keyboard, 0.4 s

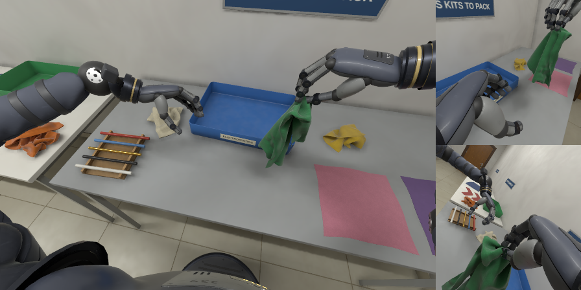R 180 227 297, -42 88 23, -77 -48 42, 0, tips 15 44 122, 22 57 125, 4 56 124, -13 53 121, -28 55 109. L -79 336 343, 54 75 -38, -72 18 -67, 59, tips 15 -10 124, 21 -84 125, 4 -84 125, -13 -84 122, -28 -87 109. Base. Head 10 52. Camera 642, 0 79 61, 100 0 0

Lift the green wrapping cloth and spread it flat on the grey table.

R> d1 r6 i1 e1 j2 L> d1 f35 k9 q10 l8
